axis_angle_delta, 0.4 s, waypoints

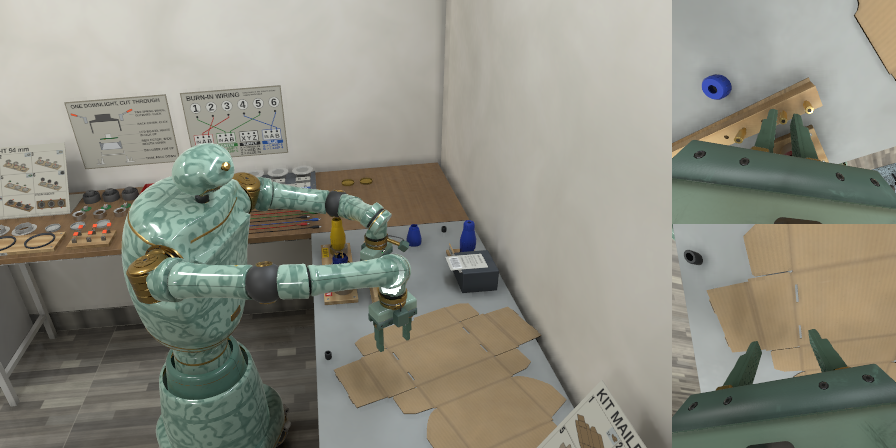R 682 -117 110, 0 0 -100, 68 73 0, 66. L 556 189 64, -1 0 -100, -29 -96 1, 20. Base. Camera 941 -1133 1045, -31 81 -49, 94 32 -6

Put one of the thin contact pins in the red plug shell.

right position: 0.0 0.0 0.0; rotation: 0.94 0.15 -0.30 0.3
left position: 0.0 0.0 0.3; gripper: 0.0
base: 0.0 0.0 0.0
